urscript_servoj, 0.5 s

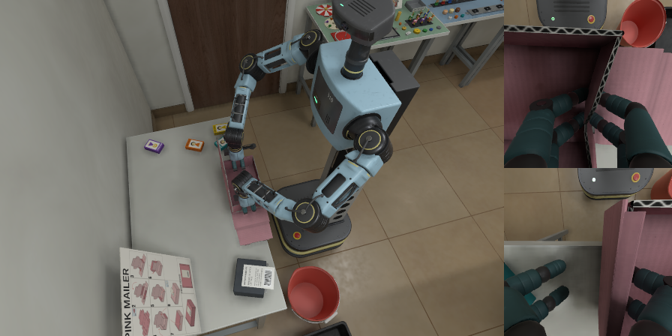R joints 56 31 -93 89 58 -74 -24, 421 -124 812, 0 -7 -100, 1 100 -7, 47, tips 19 -32 116, 19 31 115, -19 31 115, -19 -32 115. L joints 58 29 -93 84 66 -71 -30, 427 108 816, -6 -1 -100, 0 100 -1, 0, tips 17 7 127, 19 -5 127, -19 -6 128, -19 6 127. Torso joints 802. Base. Camera 541 646 2016, -13 -51 -85, -97 26 -1
servoj([0.9720, 0.5360, -1.6197, 1.5485, 1.0041, -1.2853, -0.4263]) # right
rq_move(147) # right
set_thumb([0.019, -0.032, 0.116]) # right
set_index([0.019, 0.031, 0.115]) # right
set_middle([-0.019, 0.031, 0.115]) # right
set_ring([-0.019, -0.032, 0.115]) # right
servoj([1.0046, 0.5031, -1.6219, 1.4711, 1.1449, -1.2409, -0.5169]) # left
rq_move(255) # left
set_thumb([0.017, 0.007, 0.127]) # left
set_index([0.019, -0.005, 0.127]) # left
set_middle([-0.019, -0.006, 0.128]) # left
set_ring([-0.019, 0.006, 0.127]) # left
set_torso([0.802])
set_base([0.000, 0.000, 0.0000])

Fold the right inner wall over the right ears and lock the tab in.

servoj([0.9389, 0.6121, -1.5802, 1.5775, 1.0714, -1.1391, -0.4931]) # right
rq_move(153) # right
set_index([0.019, 0.029, 0.114]) # right
set_middle([-0.019, 0.030, 0.115]) # right
set_ring([-0.019, -0.031, 0.115]) # right
servoj([0.9959, 0.4927, -1.6230, 1.4326, 1.1590, -1.2367, -0.5401]) # left
set_thumb([0.018, -0.014, 0.114]) # left
set_index([0.019, 0.026, 0.103]) # left
set_middle([-0.019, 0.027, 0.102]) # left
set_ring([-0.019, -0.026, 0.102]) # left
set_torso([0.801])
set_base([0.000, 0.000, 0.0001])
